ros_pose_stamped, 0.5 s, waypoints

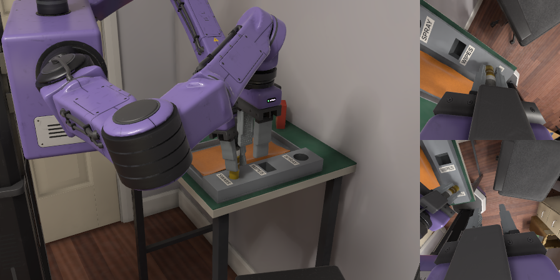R 379 -291 961, 0 0 -100, 21 -98 0, 42. L 392 -167 852, 11 -16 -98, -81 -59 0, 22. Base. Camera 69 -1037 1382, 26 85 -46, 96 -29 0
right_pose: {position: {x: 0.3792, y: -0.2913, z: 0.9615}, orientation: {x: 0.994, y: 0.107, z: -0.001, w: 0.000}}
right_gripper: {position: 0.0418}
left_pose: {position: {x: 0.3923, y: -0.1666, z: 0.8517}, orientation: {x: 0.888, y: -0.450, z: 0.088, w: 0.047}}
left_gripper: {position: 0.0216}
base: {forward: 0.0000, left: 0.0000, turn_left: 0.000}

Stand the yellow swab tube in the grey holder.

right_pose: {position: {x: 0.3794, y: -0.2903, z: 0.9613}, orientation: {x: 0.995, y: 0.103, z: -0.002, w: 0.002}}
right_gripper: {position: 0.0414}
left_pose: {position: {x: 0.3924, y: -0.1669, z: 0.8375}, orientation: {x: 0.887, y: -0.450, z: 0.089, w: 0.047}}
left_gripper: {position: 0.0157}
base: {forward: 0.0002, left: 0.0000, turn_left: 0.000}
